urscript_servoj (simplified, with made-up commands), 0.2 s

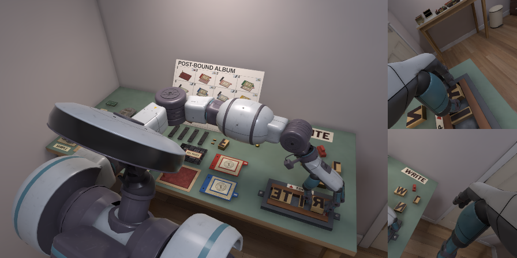R joints 80 87 -7 109 -93 90 -161, 604 -558 301, 0 0 -100, 100 0 0, 119, tips 21 -14 152, 30 130 154, 6 130 155. L joints 126 2 -89 93 92 -53 7, 566 -370 43, -12 -1 -99, -7 100 -1, 32, tips 22 -32 153, 30 -84 154, 6 -83 155. Torso joints 274. Camera -74 -317 817, 65 42 -64, 50 -86 -6
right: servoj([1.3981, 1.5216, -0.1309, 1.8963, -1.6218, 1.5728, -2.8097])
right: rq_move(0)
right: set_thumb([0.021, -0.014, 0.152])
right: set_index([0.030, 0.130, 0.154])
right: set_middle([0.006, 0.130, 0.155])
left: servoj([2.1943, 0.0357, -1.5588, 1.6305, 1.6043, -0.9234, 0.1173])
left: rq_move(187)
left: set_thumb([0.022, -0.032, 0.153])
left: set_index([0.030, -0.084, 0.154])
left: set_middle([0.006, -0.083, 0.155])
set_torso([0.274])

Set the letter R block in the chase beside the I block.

right: servoj([1.3989, 1.5201, -0.1314, 1.8963, -1.6231, 1.5740, -2.8096])
left: servoj([2.2165, 0.0397, -1.5880, 1.6742, 1.5227, -0.9044, 0.1684])
left: rq_move(219)
left: set_thumb([0.023, -0.049, 0.148])
left: set_index([0.030, -0.073, 0.152])
left: set_middle([0.006, -0.076, 0.153])
